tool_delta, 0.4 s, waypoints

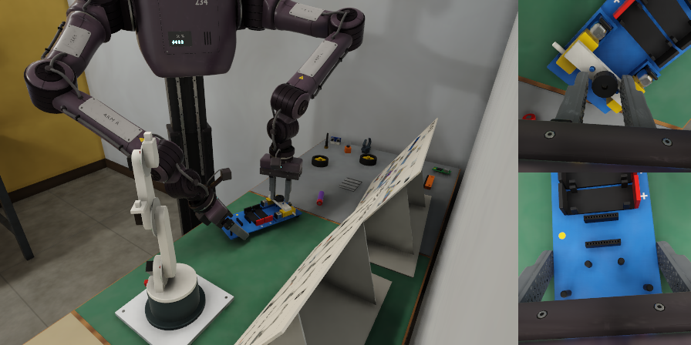R -68 524 715, 53 79 31, 50 0 -86, 99. L 61 479 791, -1 100 -1, -95 -1 33, 31. Base. Camera 546, 0 45 89, 100 0 0

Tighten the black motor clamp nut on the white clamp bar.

R500500500500500500486 L500500500501500393500 B500501500
